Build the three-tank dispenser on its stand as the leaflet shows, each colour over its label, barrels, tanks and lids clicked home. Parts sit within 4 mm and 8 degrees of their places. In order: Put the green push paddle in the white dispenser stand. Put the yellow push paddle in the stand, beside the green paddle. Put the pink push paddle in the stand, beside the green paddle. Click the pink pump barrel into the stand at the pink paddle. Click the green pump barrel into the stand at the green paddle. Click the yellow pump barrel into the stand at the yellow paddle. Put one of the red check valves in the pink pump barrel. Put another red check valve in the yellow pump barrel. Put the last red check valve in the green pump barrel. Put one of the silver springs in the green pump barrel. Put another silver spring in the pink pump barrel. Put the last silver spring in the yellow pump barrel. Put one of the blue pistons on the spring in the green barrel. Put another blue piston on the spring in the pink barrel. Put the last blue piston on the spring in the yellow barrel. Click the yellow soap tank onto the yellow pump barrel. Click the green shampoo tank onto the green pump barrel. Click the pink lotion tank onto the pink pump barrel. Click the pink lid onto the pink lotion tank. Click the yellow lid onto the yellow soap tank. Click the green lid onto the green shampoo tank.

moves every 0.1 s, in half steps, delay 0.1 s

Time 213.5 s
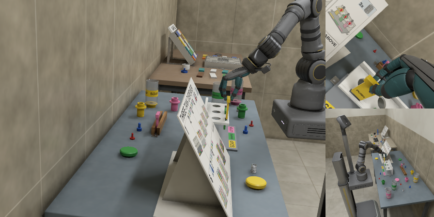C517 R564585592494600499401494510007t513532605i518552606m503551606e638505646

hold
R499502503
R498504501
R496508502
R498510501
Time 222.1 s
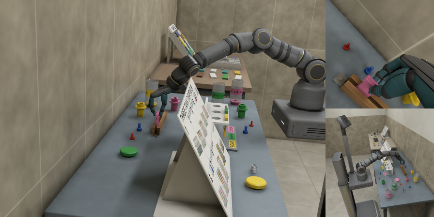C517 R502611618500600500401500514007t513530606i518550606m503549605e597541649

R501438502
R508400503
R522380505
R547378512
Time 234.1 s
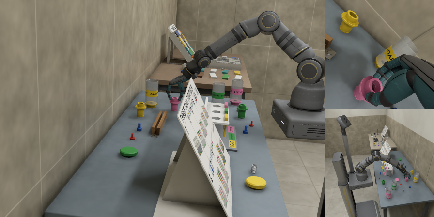C517 R521615690500600500405500530027t513517605i520557605m505557606e612526680

R503468497500504500500t501518496i499495498m500491497
R508438490500510500500
R526418464500518500500
R544412436500526500500i499494498
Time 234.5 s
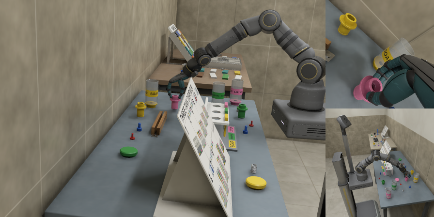C517 R521611690500600500405500532024t513519604i520556605m505556605e614524679

R561420411500534500500t501516496i499493498m500491497
R570428398500540500500t502518495i499492498m499490497e561438422
R574436392500544500500t502520494i499491498m499489496
R573438390499546498500
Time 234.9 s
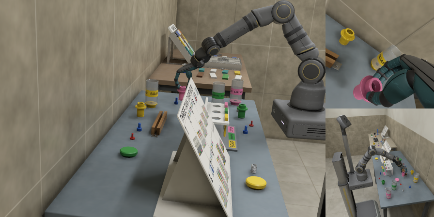C517 R529598677499600500412500548024t513519604i520556605m505556605e622512667

R573438390499546498500
R575438389499548498500
R575438389501548497500
R575440389501546497500
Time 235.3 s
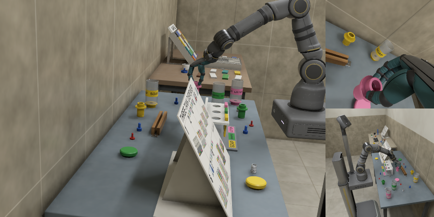C517 R541587659499600500428500569023t514520604i520556605m504556605e632506657

R574442392501544497500
R571452395499540498500
R560488414499536498500t499519494
R545528435499530498500
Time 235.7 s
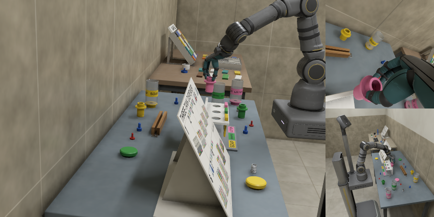C517 R554578641499600500448500585023t514520604i520556605m504556605e637505652

R527562462499522498500
R511574482502516499500
R504558494
R500532500500504500500
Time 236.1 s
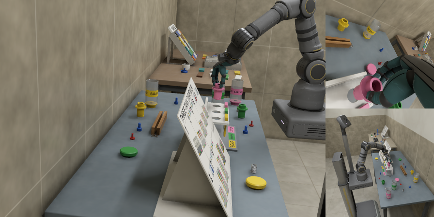C517 R560585633500600500461500592023t513520604i520556605m504556605e633506649

hold
hold
hold
hold
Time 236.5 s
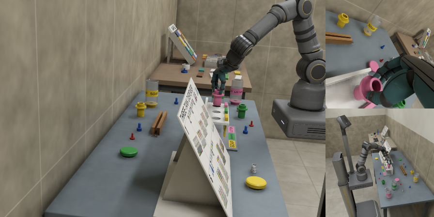C517 R560589633500600500462500593023t513520604i520556605m504556605e630507649

R499500503502500499500
R499502503504500498500
R498506501
R498510501
R498512501
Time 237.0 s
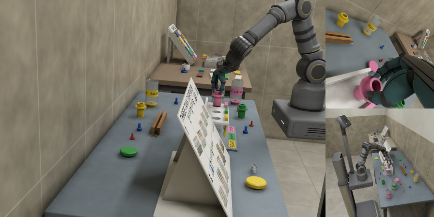C517 R560590633500600502462499593023t513520604i520556605m504556605e630508649

R499514503
hold
hold
hold
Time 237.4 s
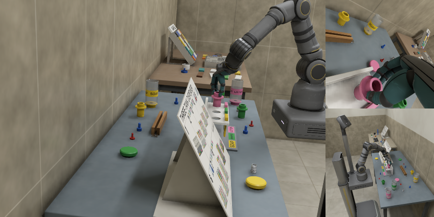C517 R559592633500600502462498593023t513520604i520556605m504556605e629508649

hold
R501516502
R501534502
R500546500
R498544501
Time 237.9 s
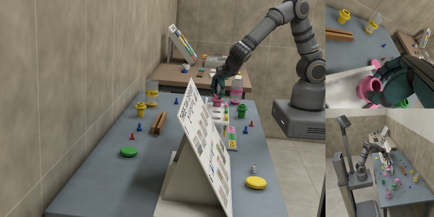C517 R560595633500600502462499593023t513520604i520556605m504556605e628509648

R499538503
R499530503t500519495m500488495
R501524502
R500522500
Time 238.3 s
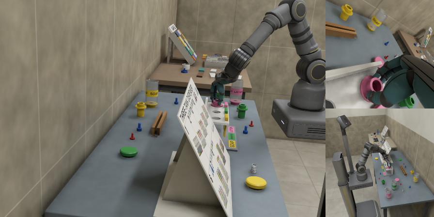C517 R559600633500600502462498593023t513520604i520556605m504555605e624511647

R500520500500500500500
Rt502520494m500490496
R500508500
R500500500
R500496500
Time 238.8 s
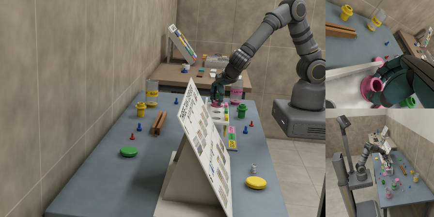C517 R559601633499600502462498593023t513520604i520556605m504556605e624511647

R500494500
hold
hold
Rt501513497i499494498m501492498
